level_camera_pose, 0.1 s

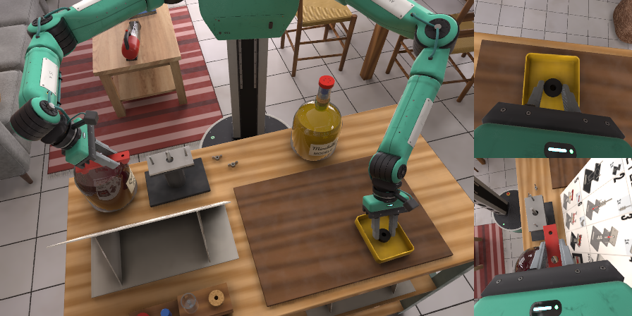R -349 703 521, 46 88 13, 29 0 -96, 26. L 387 935 409, 9 86 -50, -99 1 -17, 37. Base. Camera 975, -3 81 59, 100 4 0
R413676380546588513529500404026 L597734352509586450401501483037 B500500500

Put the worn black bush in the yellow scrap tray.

R413676380546588513529500404000 L597734352509586450401501483027
